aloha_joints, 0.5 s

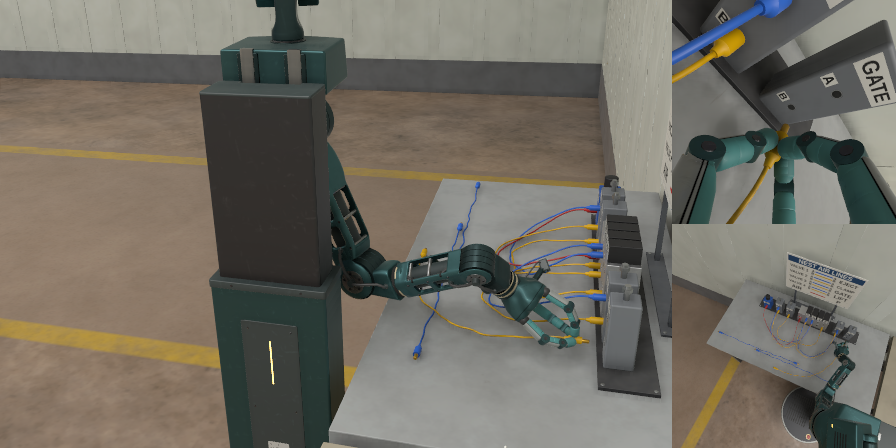R joints 104 17 98 36 -82 43, 15 -564 61, -16 -85 -51, -89 -10 44, 6, tips 0 -15 151, 3 2 146, -13 7 151. Torso joints 663. Base. Camera -1319 -496 874, 87 27 -40, 28 -96 -4
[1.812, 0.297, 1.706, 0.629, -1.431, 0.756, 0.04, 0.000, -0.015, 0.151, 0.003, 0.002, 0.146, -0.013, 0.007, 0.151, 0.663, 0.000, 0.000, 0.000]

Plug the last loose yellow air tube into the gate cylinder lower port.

[1.830, 0.327, 1.639, 0.672, -1.440, 0.692, 0.00, 0.000, -0.007, 0.147, 0.003, 0.000, 0.145, -0.006, -0.002, 0.147, 0.663, 0.000, 0.000, 0.000]
